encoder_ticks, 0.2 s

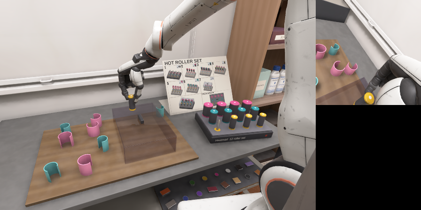R joints -21 12 108 23 33 -55, 595 292 194, 1 2 -100, 71 71 2, 7, tips 20 49 176, 22 91 177, 9 64 89, -14 62 79, -31 59 72. Torso joints 531. Base. Camera -115 283 540, 87 -12 -47, -13 -99 2
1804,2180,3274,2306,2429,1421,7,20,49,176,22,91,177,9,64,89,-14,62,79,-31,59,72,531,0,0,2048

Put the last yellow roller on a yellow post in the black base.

1889,2132,3330,2345,2477,1291,0,21,61,172,24,78,174,9,64,89,-14,62,79,-30,59,73,531,0,0,2048
